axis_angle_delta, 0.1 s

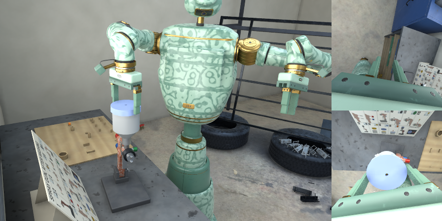R 593 -116 390, 0 0 -100, -41 -91 0, 100. L 416 403 393, 34 0 -94, 72 -64 26, 34. Base. Camera 1327 259 708, -88 -28 -37, -32 95 4

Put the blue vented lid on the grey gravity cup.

right position: 0.0 0.1 0.0; rotation: 0.04 -0.01 -1.00 26.7; gripper: 9.0
left position: 0.0 0.0 0.0
base: 0.0 0.0 0.0
